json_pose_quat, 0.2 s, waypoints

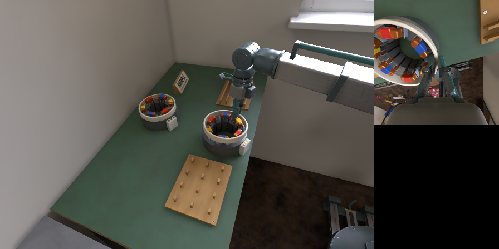R 751 -163 85, 3 7 -100, -34 -94 -8, 6. Base. Camera 664 434 620, 33 -63 -70, -92 -38 -9
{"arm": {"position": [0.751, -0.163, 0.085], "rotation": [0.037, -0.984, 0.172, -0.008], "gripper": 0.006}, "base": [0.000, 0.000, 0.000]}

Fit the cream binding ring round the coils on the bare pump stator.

{"arm": {"position": [0.753, -0.158, 0.081], "rotation": [0.014, -0.985, 0.172, -0.003], "gripper": 0.000}}
